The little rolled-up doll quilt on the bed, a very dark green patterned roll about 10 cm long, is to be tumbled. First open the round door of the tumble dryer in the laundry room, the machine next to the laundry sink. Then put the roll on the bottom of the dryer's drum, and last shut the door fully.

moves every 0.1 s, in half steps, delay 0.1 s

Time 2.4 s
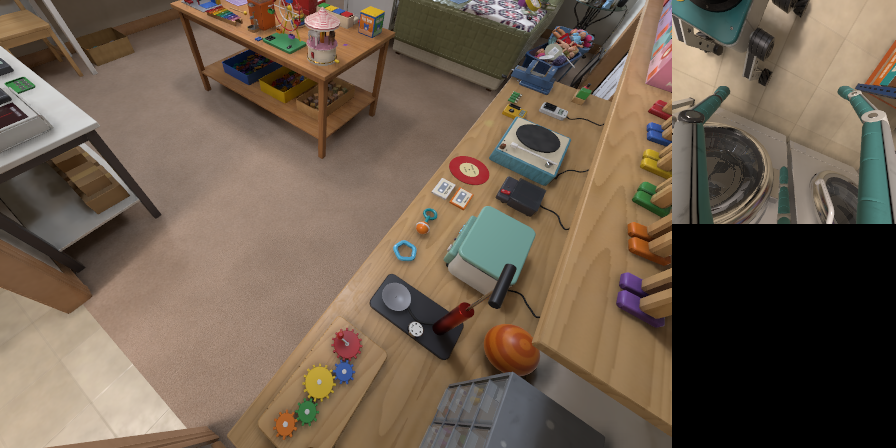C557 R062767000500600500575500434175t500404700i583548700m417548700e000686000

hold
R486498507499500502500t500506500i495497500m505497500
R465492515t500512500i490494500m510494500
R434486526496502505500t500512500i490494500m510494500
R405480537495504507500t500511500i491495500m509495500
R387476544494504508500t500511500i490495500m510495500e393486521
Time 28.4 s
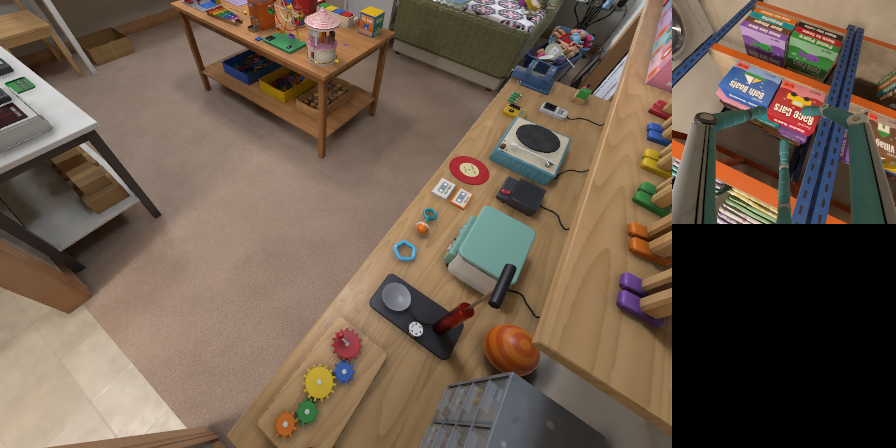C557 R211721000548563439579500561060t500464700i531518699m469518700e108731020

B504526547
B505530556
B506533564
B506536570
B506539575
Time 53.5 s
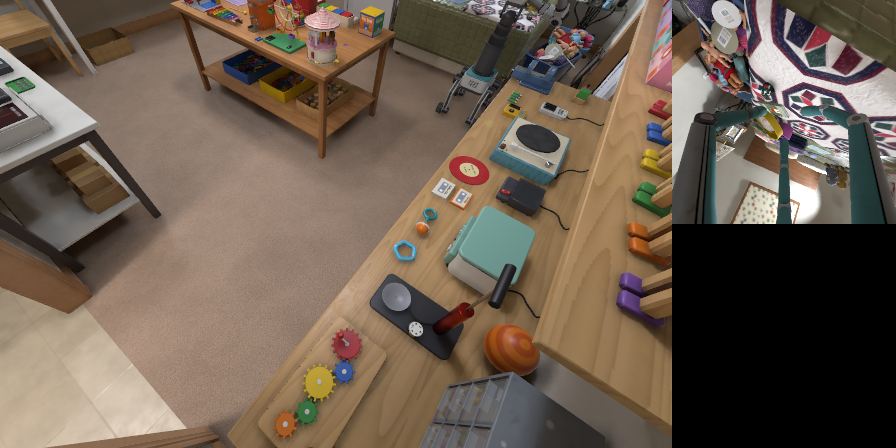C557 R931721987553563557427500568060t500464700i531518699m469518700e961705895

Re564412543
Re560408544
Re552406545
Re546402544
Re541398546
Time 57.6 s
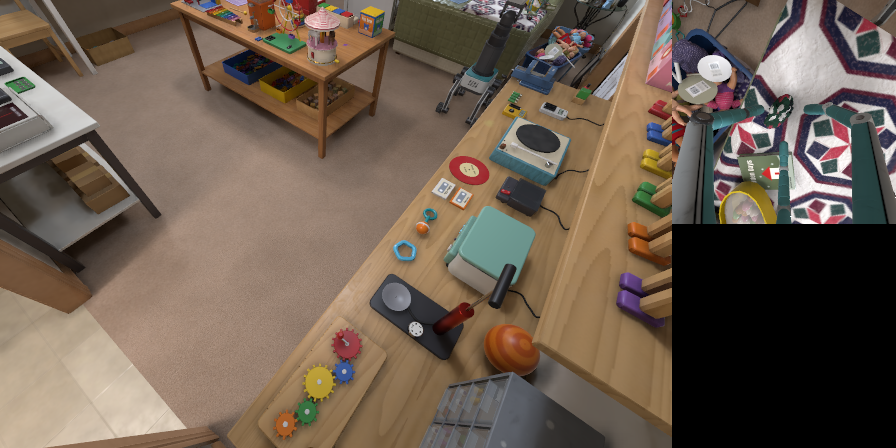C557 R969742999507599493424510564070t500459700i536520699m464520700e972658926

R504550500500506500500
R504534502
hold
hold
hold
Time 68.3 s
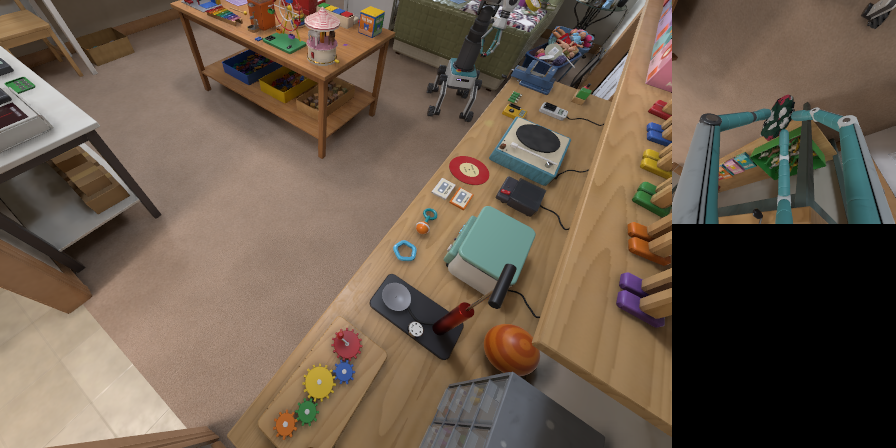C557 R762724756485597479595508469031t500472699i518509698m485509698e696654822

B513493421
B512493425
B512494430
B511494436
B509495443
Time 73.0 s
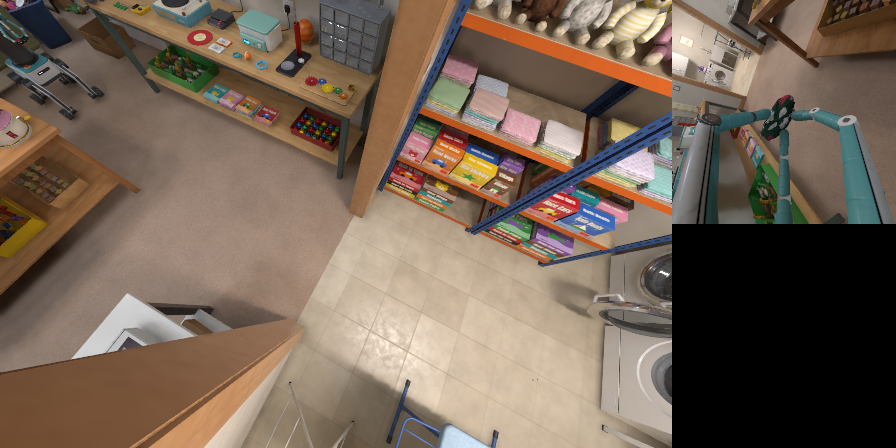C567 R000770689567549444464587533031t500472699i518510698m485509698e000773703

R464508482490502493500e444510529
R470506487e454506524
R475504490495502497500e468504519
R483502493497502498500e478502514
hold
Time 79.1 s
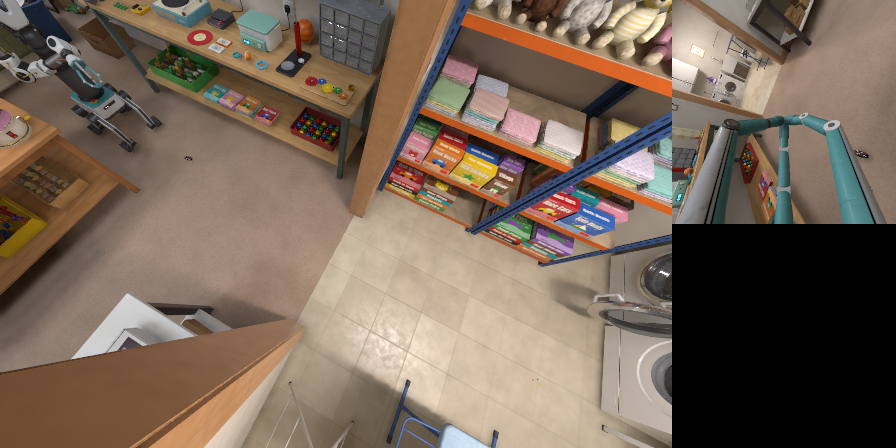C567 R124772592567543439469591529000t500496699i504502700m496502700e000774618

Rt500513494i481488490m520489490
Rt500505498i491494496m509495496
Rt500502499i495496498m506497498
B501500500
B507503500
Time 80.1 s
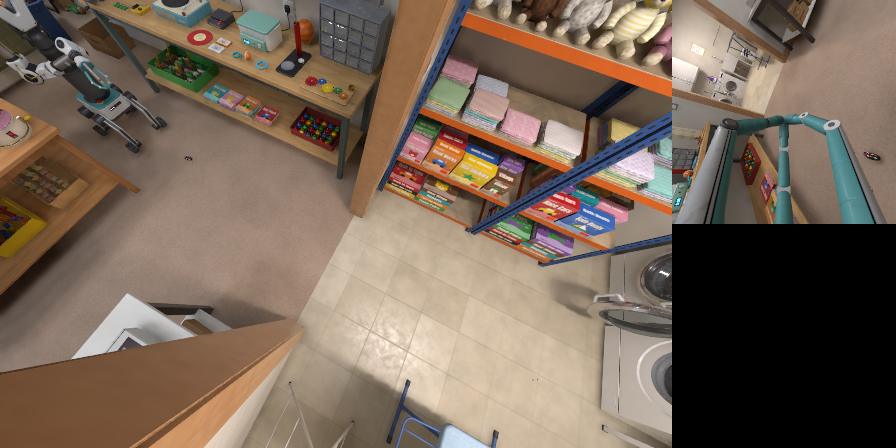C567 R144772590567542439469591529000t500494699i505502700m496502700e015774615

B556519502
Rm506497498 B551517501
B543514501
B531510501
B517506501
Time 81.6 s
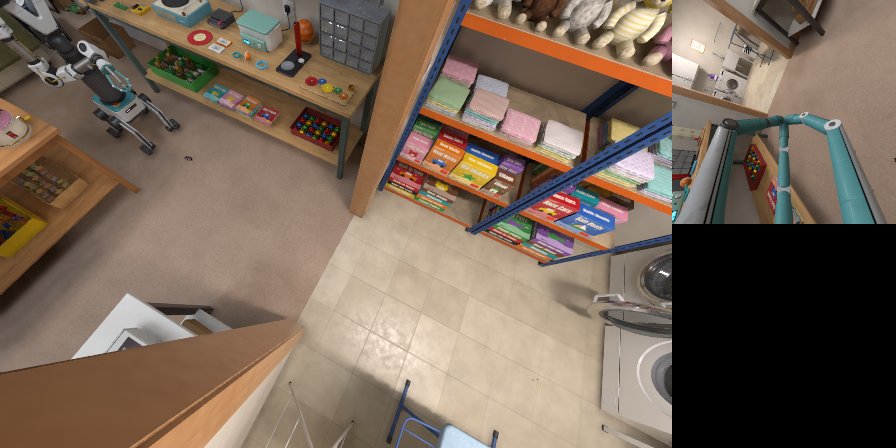C567 R172774587568543440469590529000t500494699i505502700m496502700e042776611

R499548502501500503500e503548492
R499558502e501554491
R499568502e500556490
R499566502e498556492
R499560502e499556494
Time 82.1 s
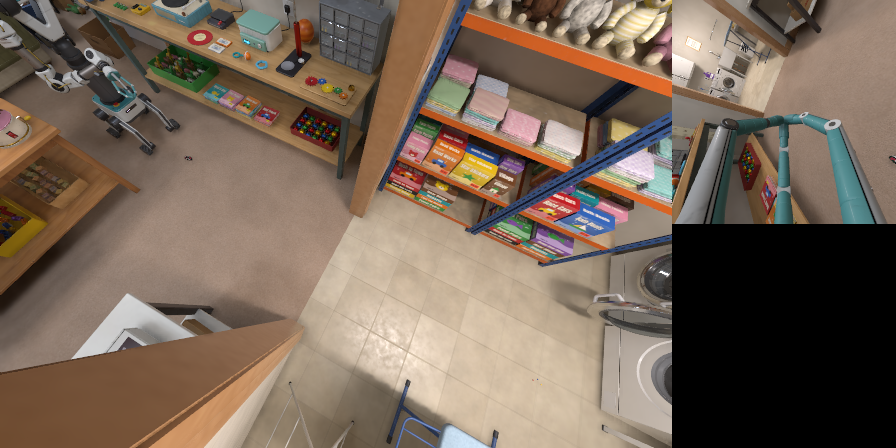C567 R172787587567544440467590529000t500494699i505502700m496502700e042786609

R499554502e501556496
R499554502e502556497
R499554502500500500500e501556498
R499552502e503556499
R499552502e503556499
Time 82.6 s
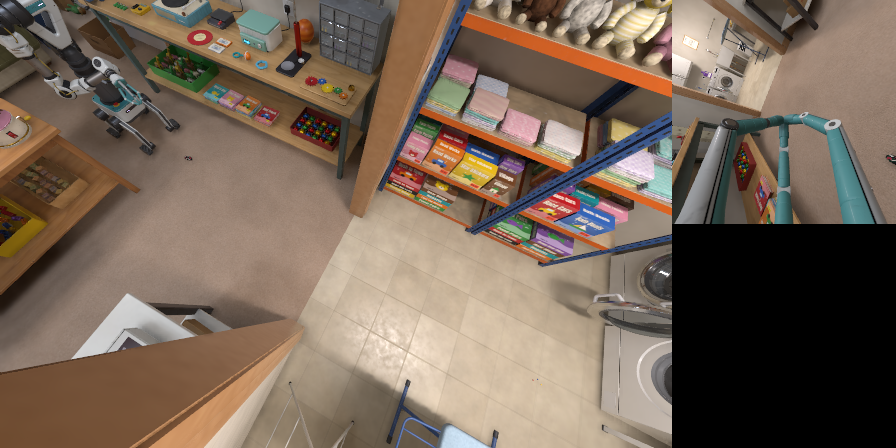C567 R172799587567544440467590529000t500494699i505502700m496502700e042798609

R499552502e501556498
R499550502e503556499
R499550502e503556499
R501550503e502556501
R501552503e502554501
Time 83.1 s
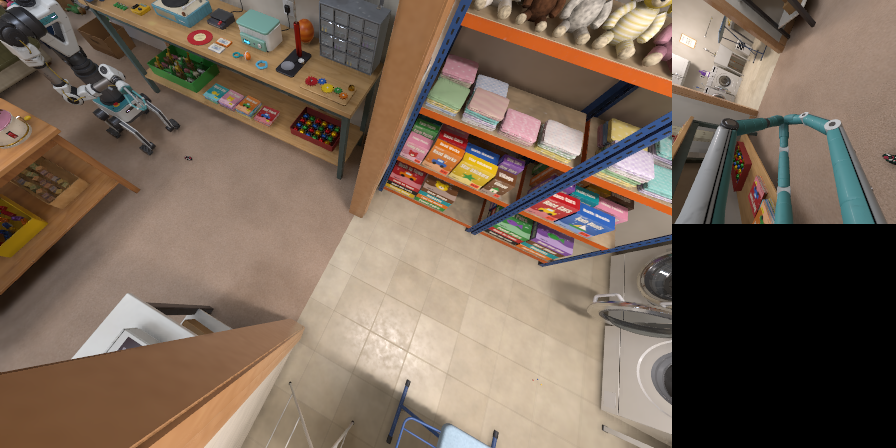C567 R171810587567544440467590529000t500494699i505502700m496502700e042810609

R501550503e501552503
R499548502e501552503
R499548502e501552503
R499548502e499552504
R499546502e499550504
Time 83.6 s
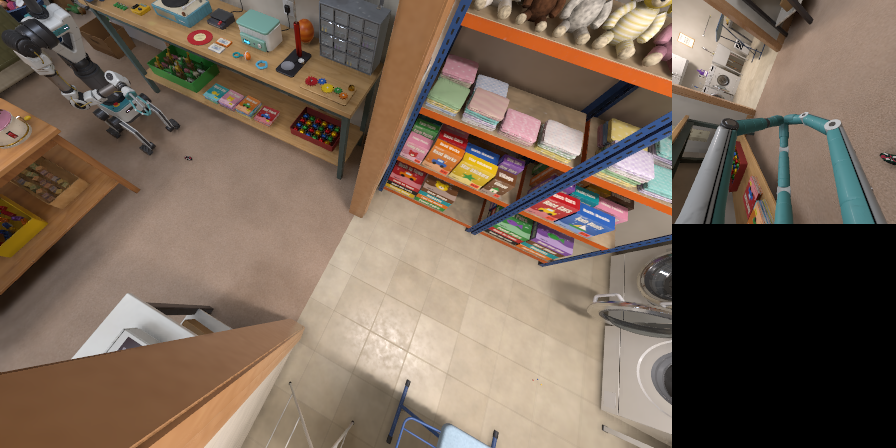C567 R171821587567544440467590529000t500494699i505502700m496502700e042821610

R501542503499500497500e500548507
R502532501i494496498e502548508
R502522501e502540511
R502508501498500499500e503524509
Re501510506
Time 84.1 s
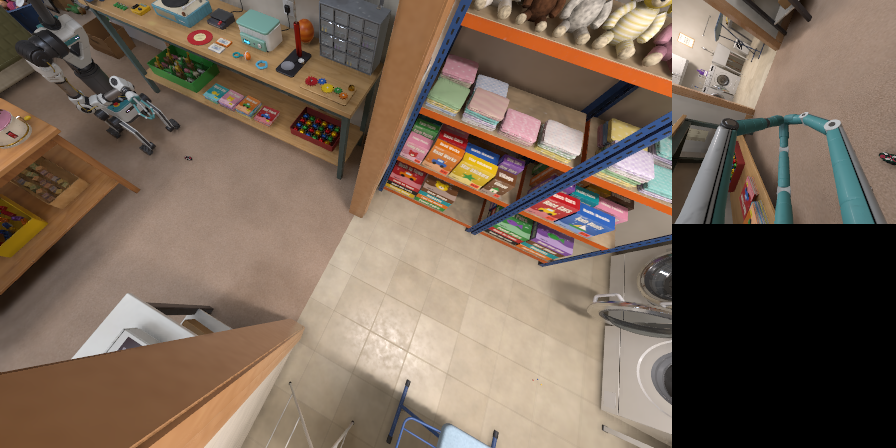C567 R172828587567543440468590529000t500494699i505502700m496502700e042830612

R499496502498500499500
hold
hold
R499522504506506502500t500502499i496498498m504498498
R500546507512514504500t500489501i508505500m492505500
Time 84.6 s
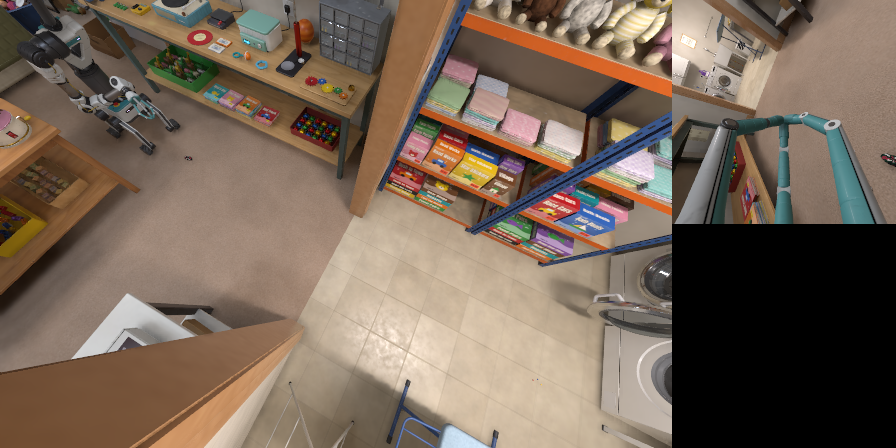C567 R172828587567543440469590530000t500493699i505502700m495502700e042830612

R499576512522522508500t500472501i524514500m475515500
R498598513528528509500t500466500i531518500m469519500
R498610513532532510500m476514500
R500616514535534509500
R500618514535536509500t500498500i503502500
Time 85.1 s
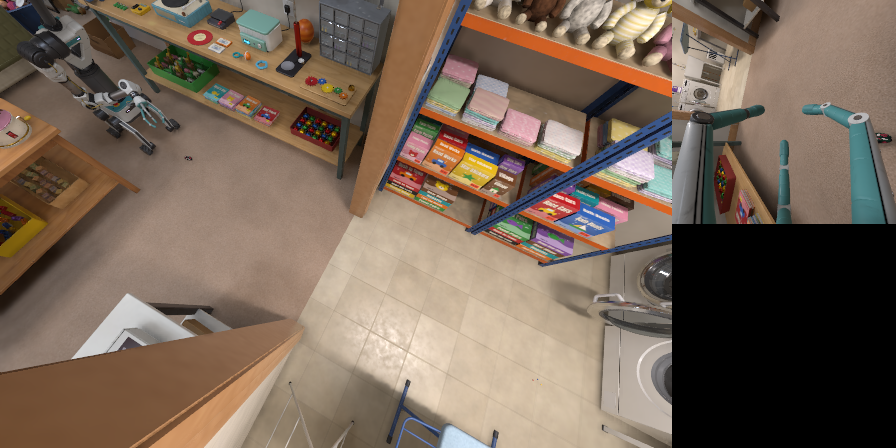C567 R171849589552558438472581552071t500458699i537520700m464521700e047829624

R500618514536536511500
R498618513535534512500i499500500
R498616513535534512500t500501500m501499500
R498618513534534511500e556502507
R498618513535534509500e557510476
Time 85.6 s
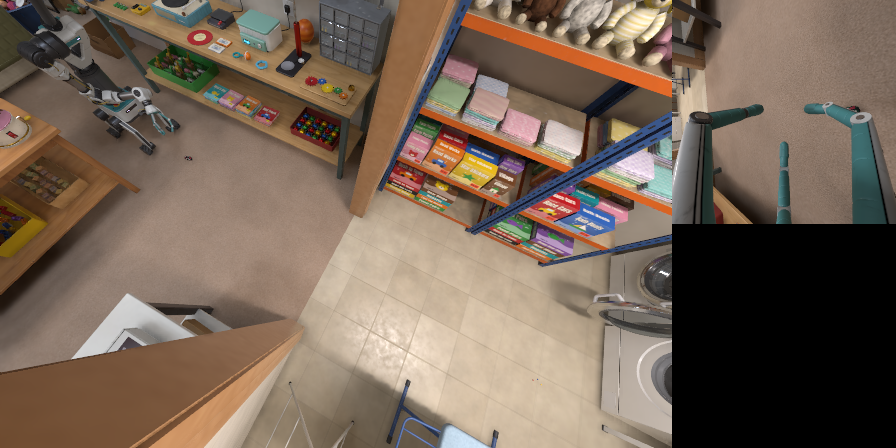C567 R169875592532577444483563576071t500458699i536521700m464521700e057828633

R499618509535534509500e558512465
R499616509536534511500e559508475
R499616509536534511500e561506472
R499618509535534512500e561502474
R497618508534534511500e561502464
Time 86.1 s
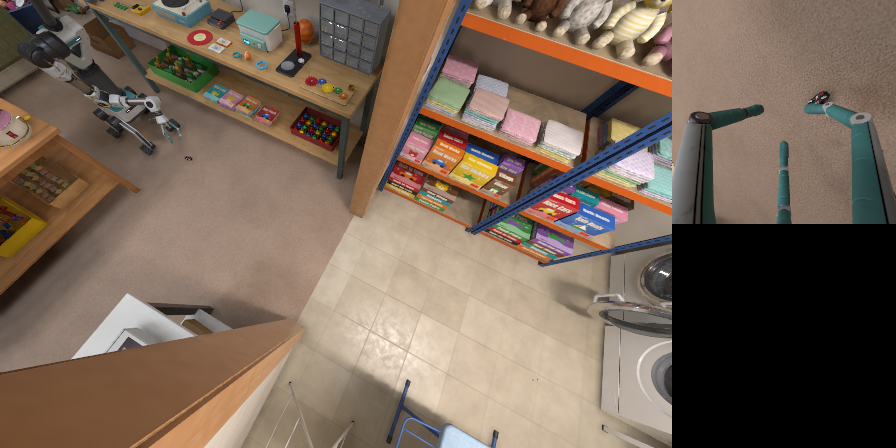C567 R168902595513591460500541591070t500458699i536521700m464521700e068830627

R497618508535534509500e562502463
R497618508535536509500e564498467
R498616506535534509500
R498596506530528509500
R497572505523522506500
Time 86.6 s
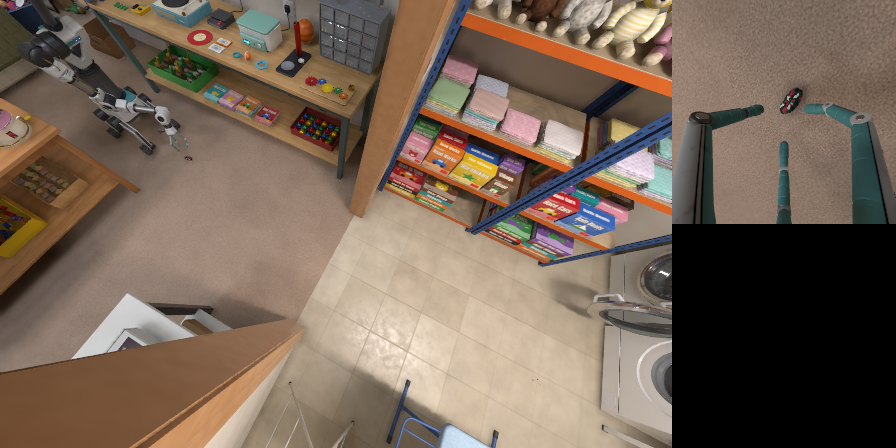C567 R167927597499598481522519596070t500458699i536521700m464521700e082829621

R498542503
R499518502507506500500
hold
hold
hold
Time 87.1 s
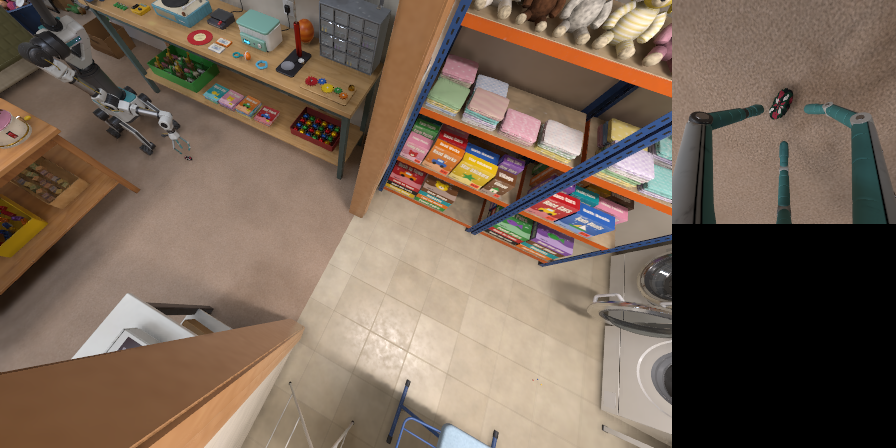C567 R167933598497599488527513595070t500458699i536521700m464521700e085829620

hold
hold
R498498499
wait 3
R498510499
R498524496
R499542494
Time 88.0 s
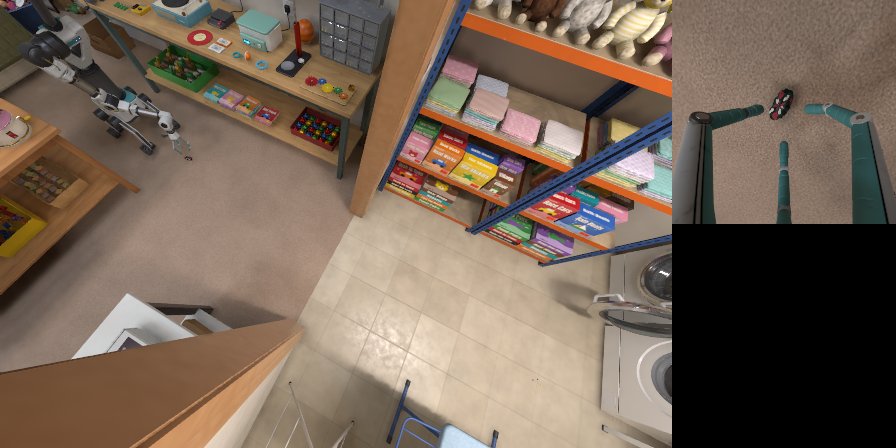C567 R166934598497599488527513595070t500458699i536521700m464521700e085829619

R500552493
R498558492
R498560492
R498560492
R500558493500498500500
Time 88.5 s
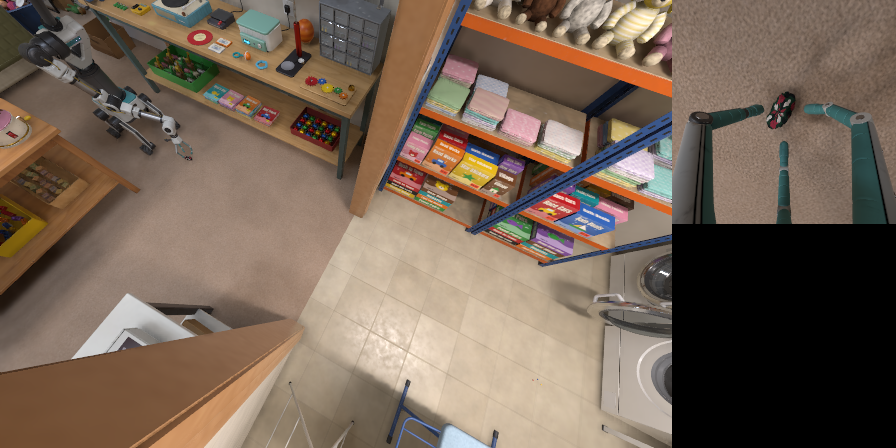C567 R166947596496599487527513595070t500458699i536521700m464521700e092827616

R499546494
R498532496
hold
R498504499
hold
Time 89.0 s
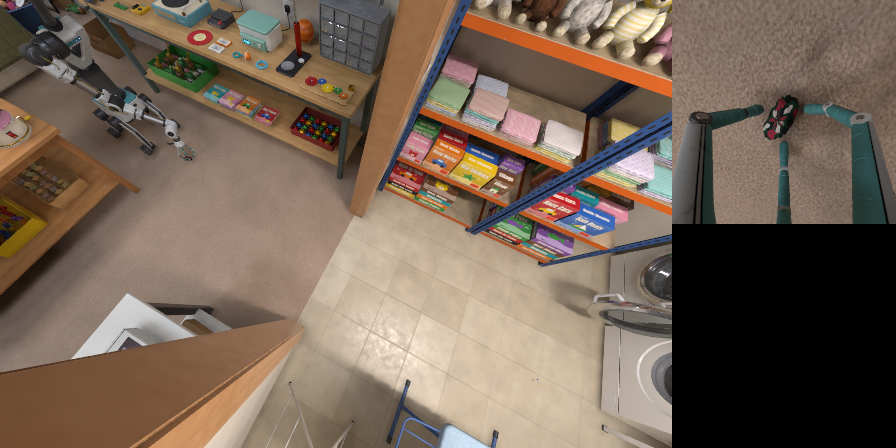C567 R166954595496599487526513596070t500458699i536521700m464521700e098825613

Rt500502500i497499500m503498500
Rt500505500i495498500m505497500
hold
Rt500505500i496497500m505497500
Rt500504500i496497500m505497500
Rt500505500i496497500m505497500
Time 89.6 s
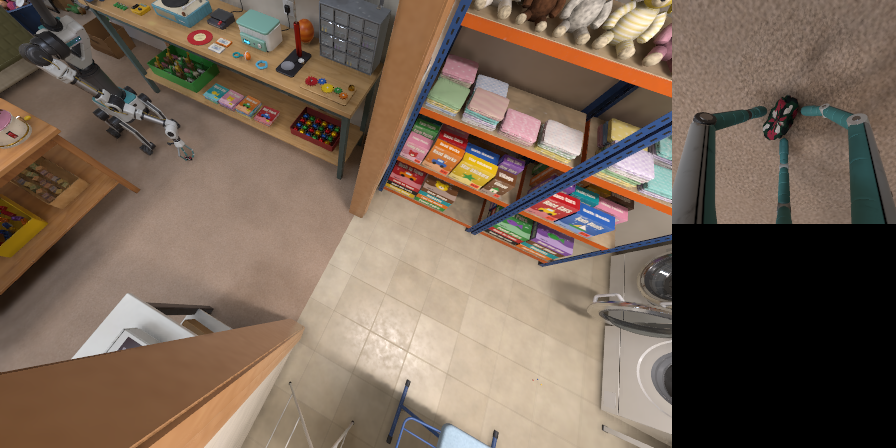C567 R166954595496599487526513596056t500465699i530517700m471517700e097825613

Rt500504500i495497500m505497500
Rt500504500i495497500m505497500
Rt500505500i495497500m505497500
Rt500499500i495497500m505497500
Rt500499500i495497500m501500500
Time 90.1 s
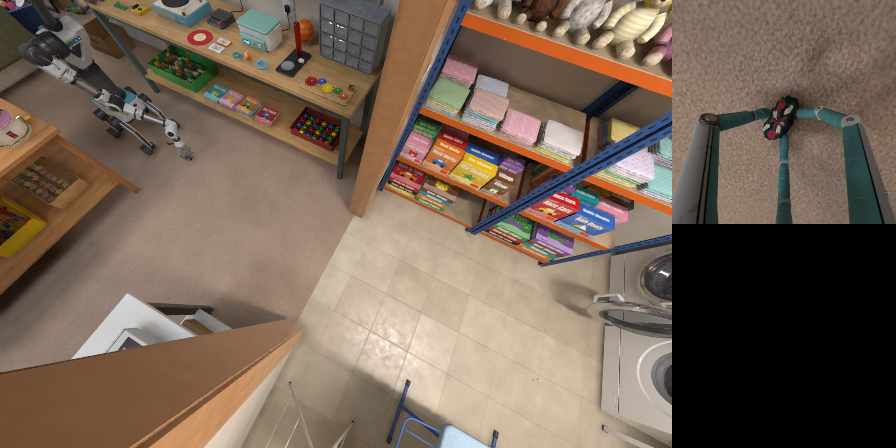C567 R166954595496599487526513596044t500469700i524514700m477514700e097825613

Rt500505499i494497498m506496498
Rt500516497i486492495m515491495
Rt500523494i478487491m524485491
R500494500t500523493i478485491m524484490
R500486500m523483491
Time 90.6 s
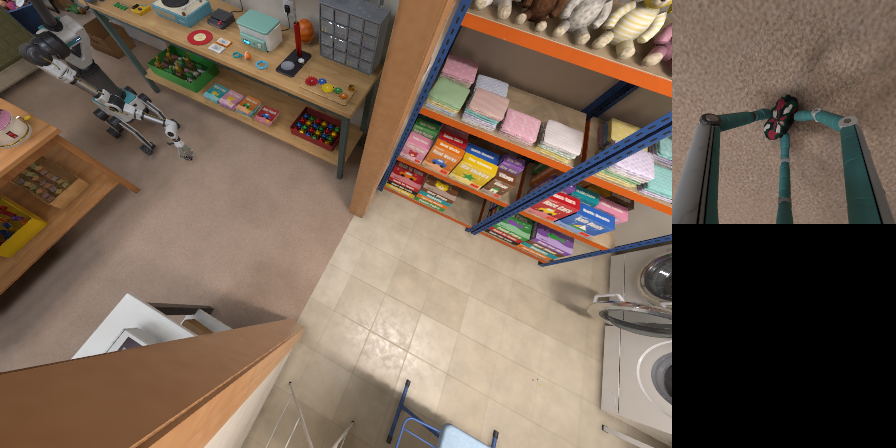C567 R166954595496599487526513596036t500472699i518512698m481513699e097825613

R500472500i480485492m521483491
R500450500t500520495m521482491
R500428500i480485492
R500410500494496498500
R501400498489492498500t500508499i489496498m513495497
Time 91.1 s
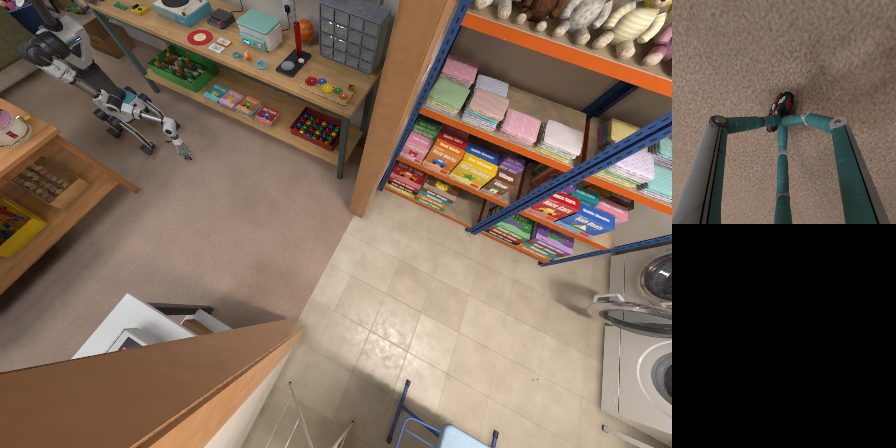C567 R166943595497599487525513596000t500490694i504499693m495499693e089828616

R504392498482482495500t500509498i488496497m514496496
R505402496479480495500t500493505i506507506m495507506
R504436498t500495504i504505505m497504505
Rt500496504i502504504m498503504
Rt500502501i498500501m502499501
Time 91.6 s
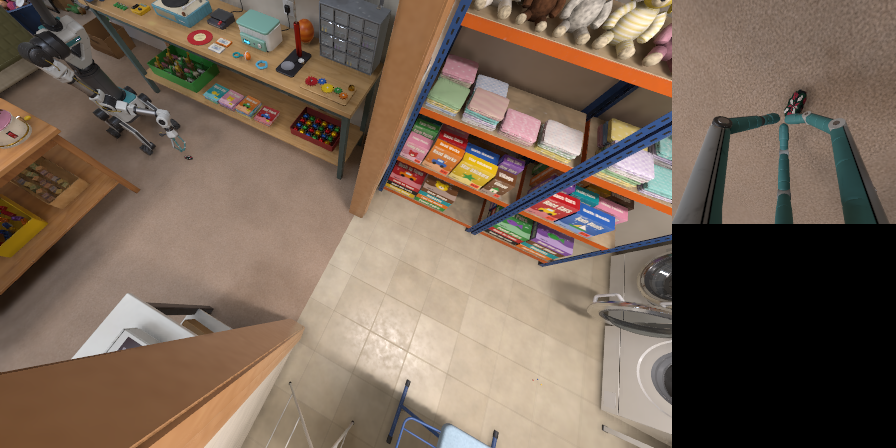C567 R167927594502597477516523596009t500486699i508504699m493504699e080830619

Rt500504500i496498500m504498500
Rt500505500i496498500m504497500
Rt500505500i496498500
Rt500501500i502502500m497502500
R499502502503500499500t500494500i508505500m492506499
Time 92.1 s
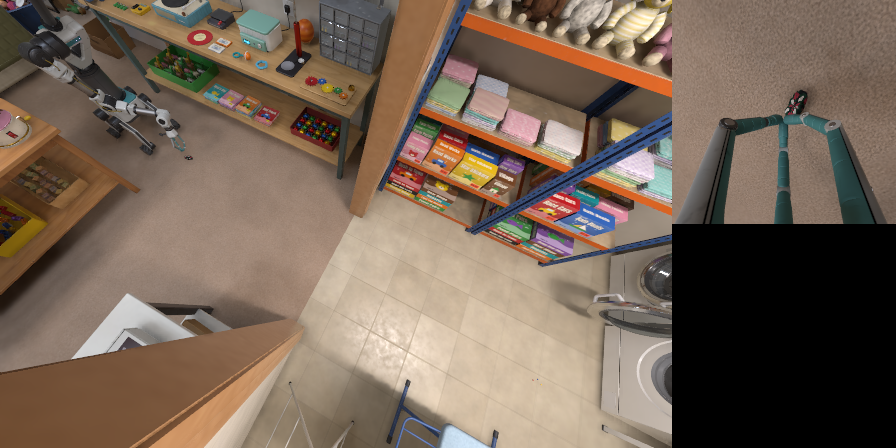C567 R167927594501597476516523596001t500492700i506503700m494502700e080830619

R499506502507500500500t500488500i512507500m488508499
R497514501512500501500t500484500i515508500m485509500
R497520501516498501500t500483500i515509500m484509500
R496526502518498502500t500483500i516509500m484509500
R496526502519498501500t500483500i515509500m485509500
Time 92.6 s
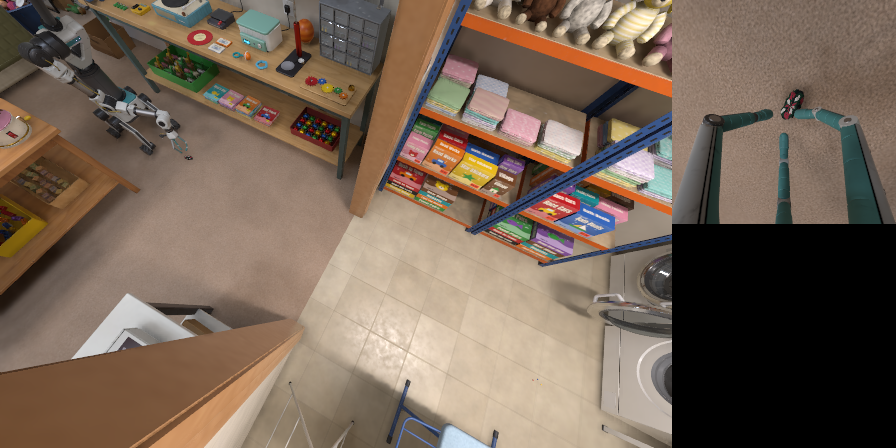C567 R167931595501599485515515598050t500468700i527515700m473516700e081830617

R498528503519498501500i511506500m489506500
R497526501520498502500
R499524502519500501500m498501500
R499516502514500500500
R498510503
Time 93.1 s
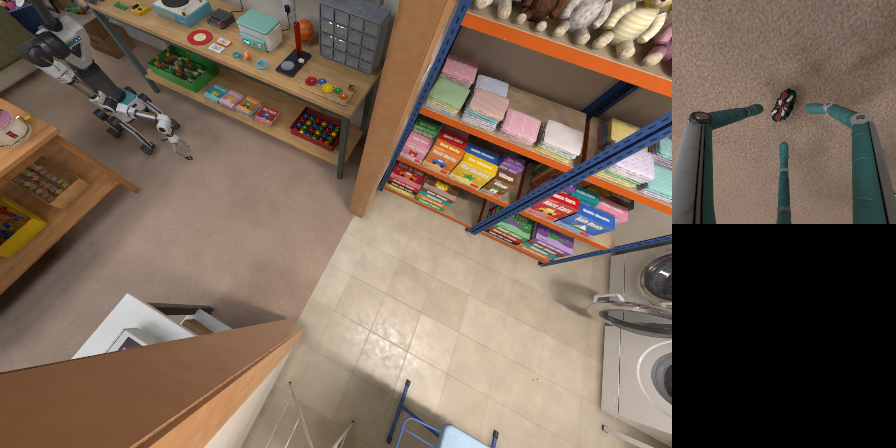C567 R166936596500600498515502599073t500457700i537521700m463521700e083830614

R499504502504500501500
hold
R500498500
hold
hold
hold
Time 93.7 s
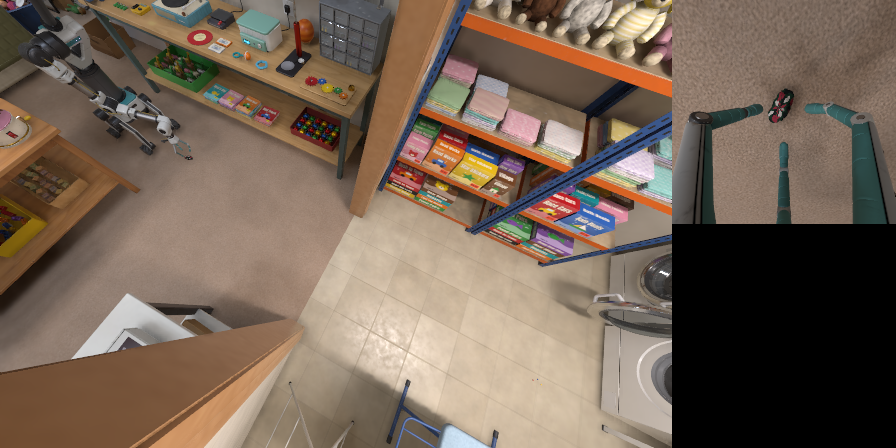C567 R166937596500600500515500599073t500457700i537521700m463521700e084830613

hold
hold
R502496501
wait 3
R500508500t500501500i499500500m501500500
R499520502
R499536502
R499544502
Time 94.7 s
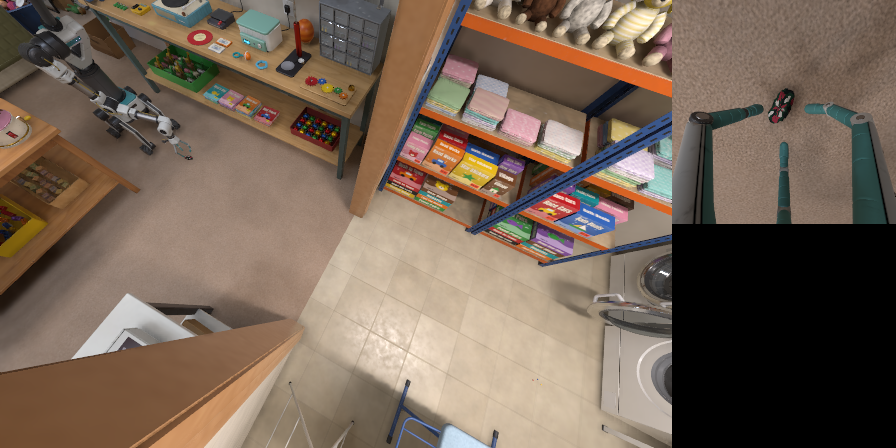C567 R166940596500600500514500599072t500458700i537521700m463522700e085829613

R499548502
R500550500
R499550502
R500550500
R499538502
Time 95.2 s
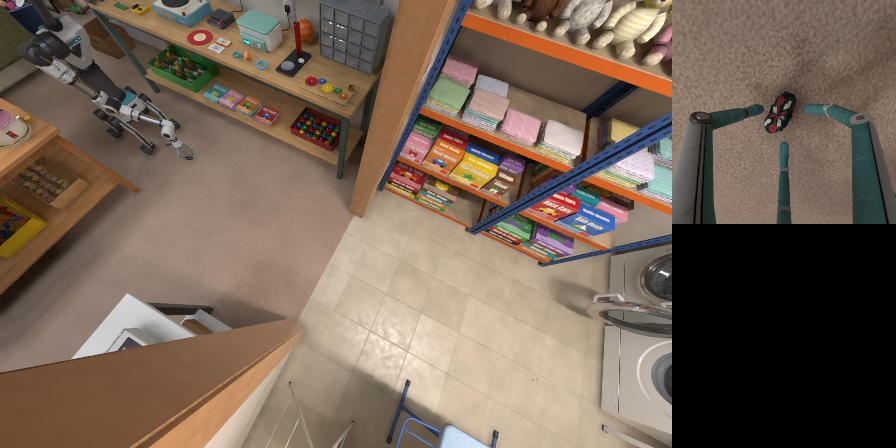C567 R166951597499600500514500599072t500458700i537521700m463522700e092828611

R500526500
hold
hold
hold
Rt500503500i497498500m502498500
Rt500505500i495497500m504497500
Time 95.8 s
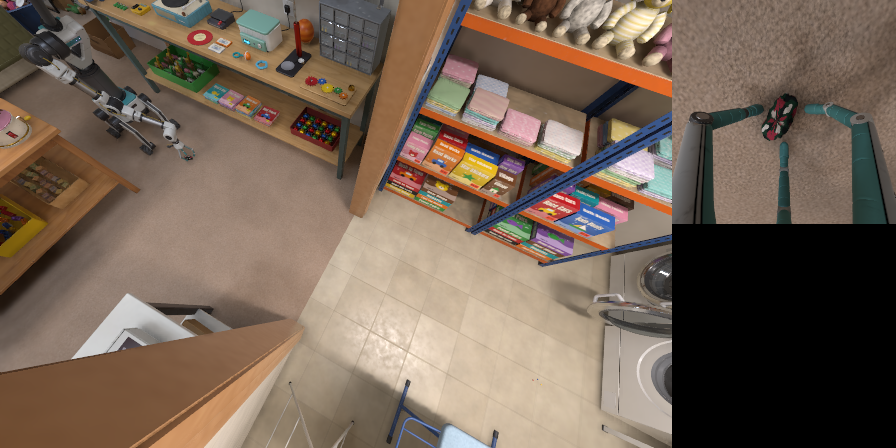C567 R166955597500600500515500599071t500459700i536521700m464521700e096826610

Rt500505500m504497500
Rt500505500i495497500m505498500
Rt500505500i495497500m505498500
Rt500505500i495497500m505498500
Rt500505500i495497500m504497500
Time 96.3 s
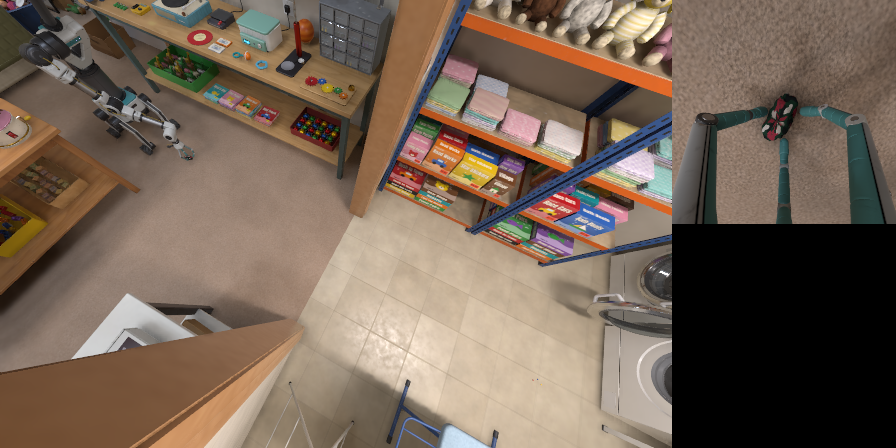C567 R166955597500600500515500599054t500467700i528516700m471517700e095826610

Rt500505500i495497500m504497500
Rt500505500i495497500m504497500
Rt500501500i499499500m505497500
Rt500504499i495497499m504498499
Rt500510497i487492496m511493496
Rt500517495i480488493m519489494
Rt500518495i479487492m520488493
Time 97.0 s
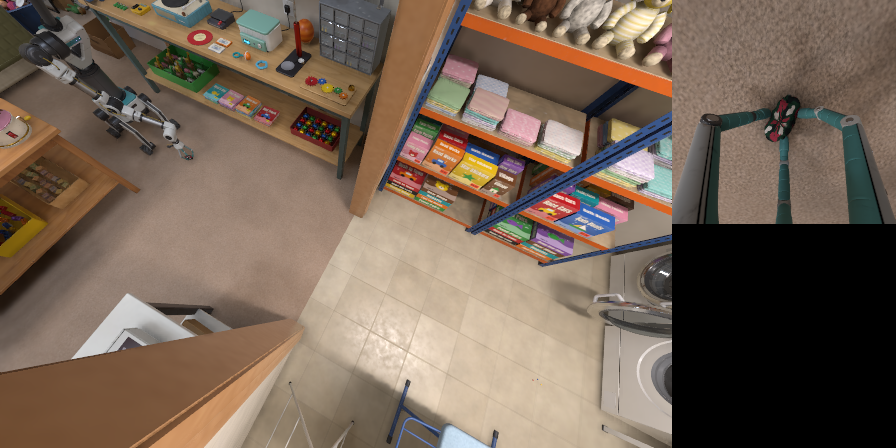C567 R166955597500600500515500599043t500472699i523514700m476514699e095826610

Ri481487493m519488494
R500490500
R500480500
R500464500i483487494m517488494
R500448500
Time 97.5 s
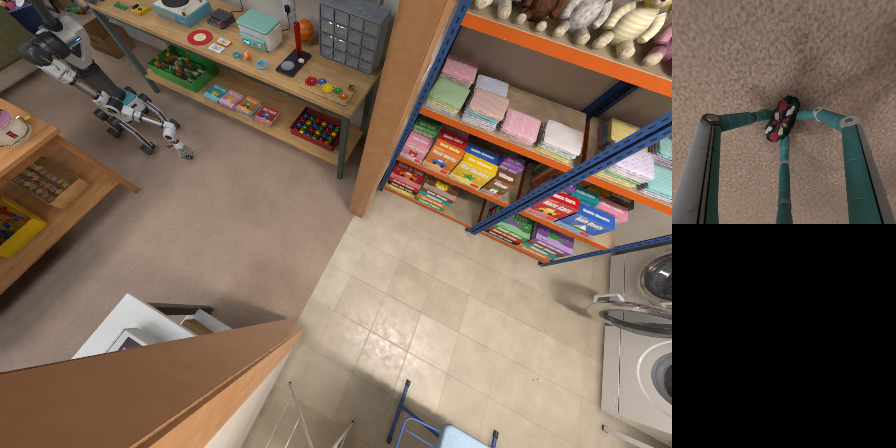C567 R166953597500600500515500599039t500473699i521513699m478514699e093827610

R497430501
R500416500498498499500
R500402500491492496500
R504390498483486493500i483487494m516487494
R505380496474480492500e443508526
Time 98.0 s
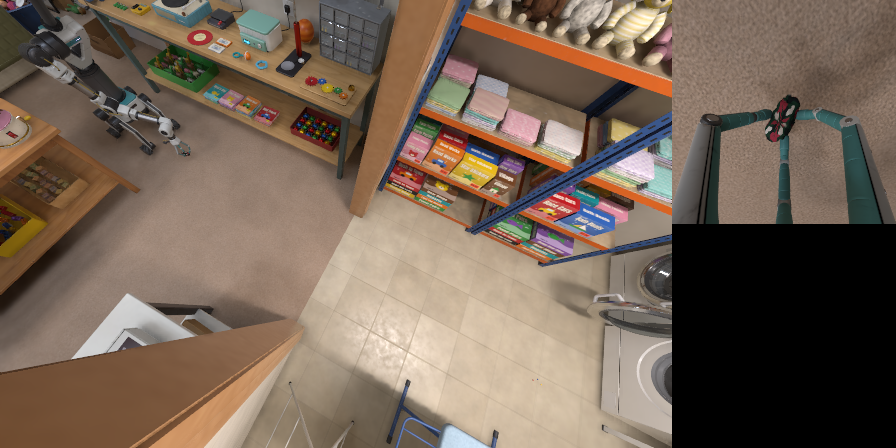C567 R167938596501600498512502599039t500473699i521513699m478514699e081830614

R509374494468476490500
R509372494465472488500
R509372494463472487500
R509372494461470486500
R509374494461472486500
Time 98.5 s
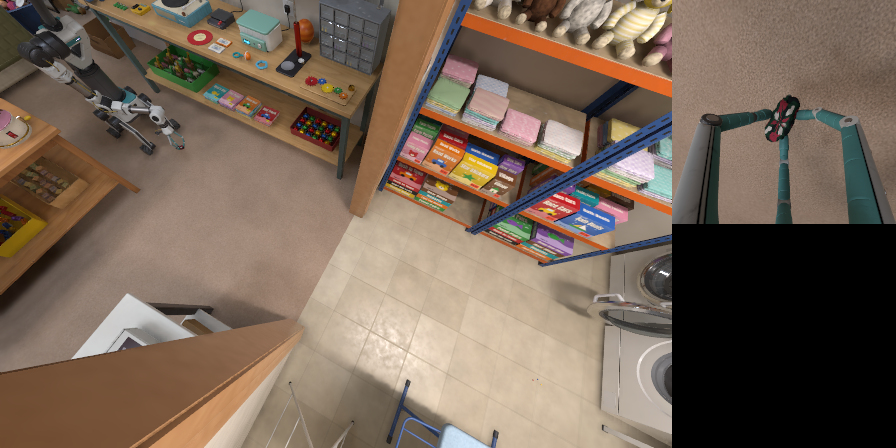C567 R169911593512596476495525597039t500473699i521513699m478513699e069831616

R507374493460470487500i484486494m516487494
R507374493462472488500
R507374493463470487500
R507374493463472487500
R507376493461470486500e474502470
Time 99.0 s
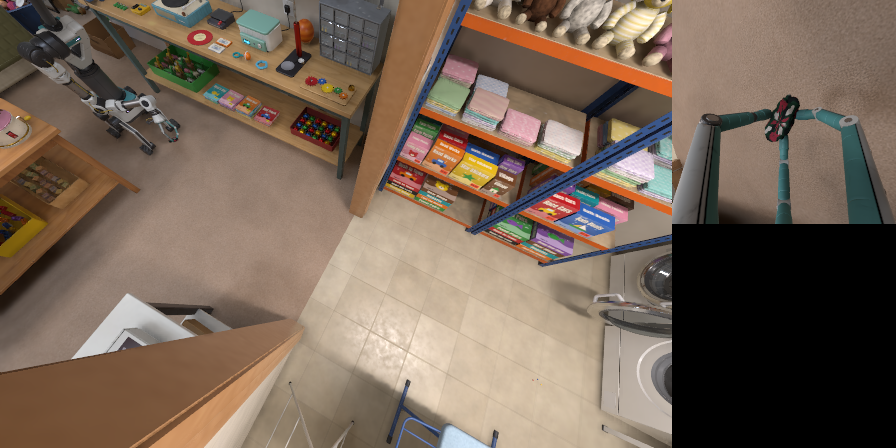C567 R172884590529585456479551584039t500473699i521512699m478513698e062832612

R508376491461470486500
R507376490461470486500
R508376488463472487500
R508376488461472486500t500516496i485486494m515486494
R508376488461472486500
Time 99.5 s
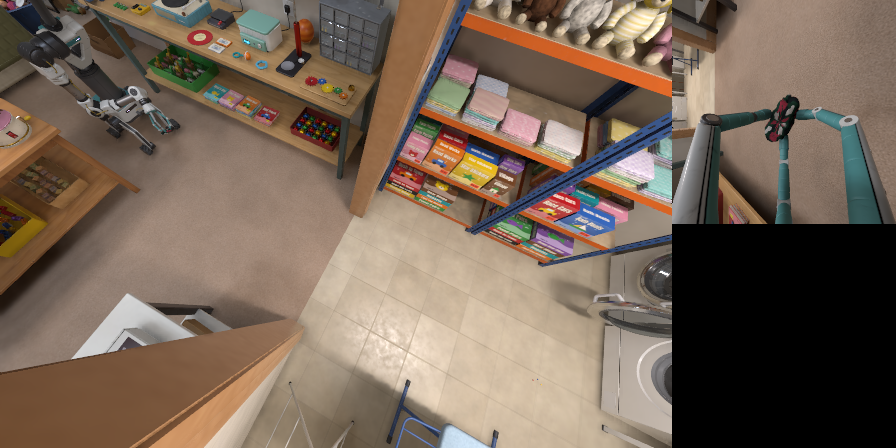C567 R175857587547567443470573561039t500473699i521512699m478513698e057832603

R508376488461470486500
R506380487463472487500
R505396489469476488500
R505418493475482490500
R503450495485488494500
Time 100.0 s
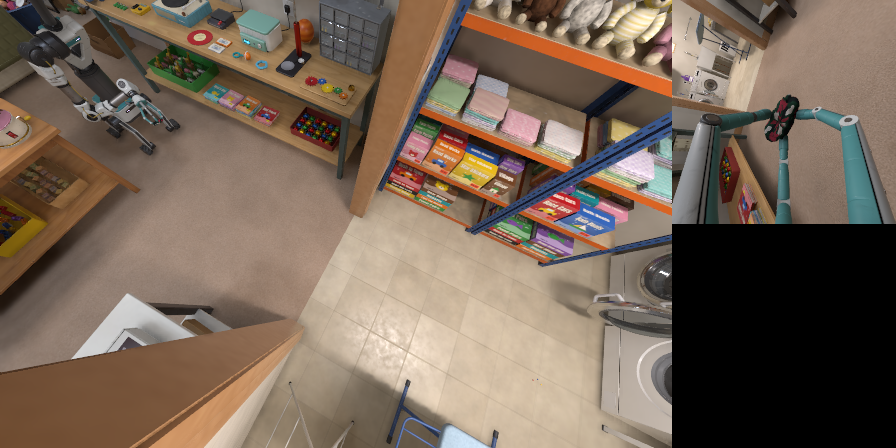C567 R178832584564547440468588534039t500473699i521512699m478512698e056831592

R501474498
hold
R501496503498500499500
hold
hold
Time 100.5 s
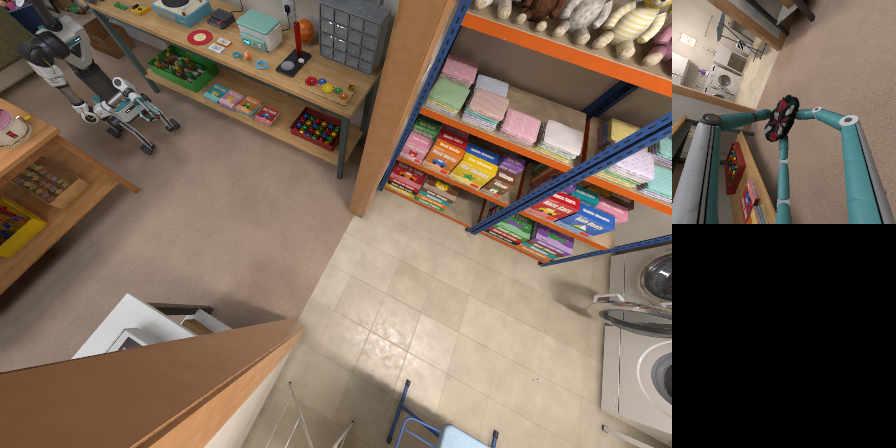C567 R178827584568542440468591528039t500473699i521512699m478512698e056831590

R499498502
Ri486485495m514486495
hold
hold
R499498502
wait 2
B501500500
R499498502 B505500500
B512499500
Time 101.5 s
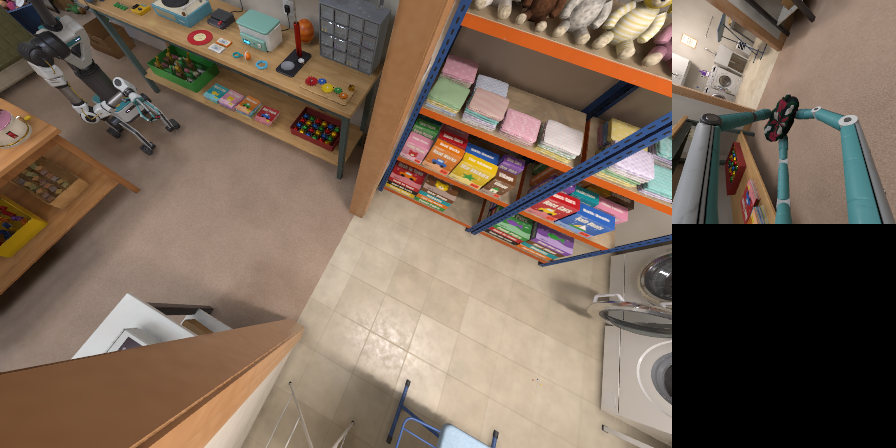C567 R178827584568542440469591528039t500472699i521511699m477512698e057831589

B518499500
B524498500
B530498500
B536498500
B541497500
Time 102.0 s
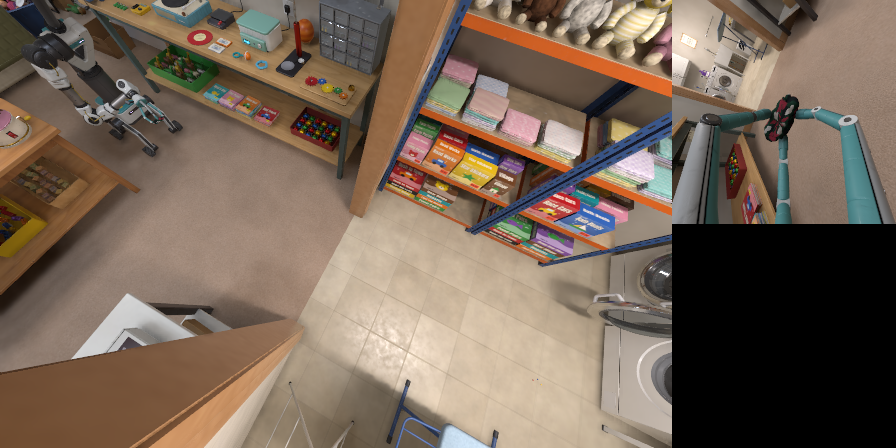C567 R189827578568542440469591528039t500472699i521511699m477512698e068831582

B546497500
B551497500
B555497500
B559496500
B563495500
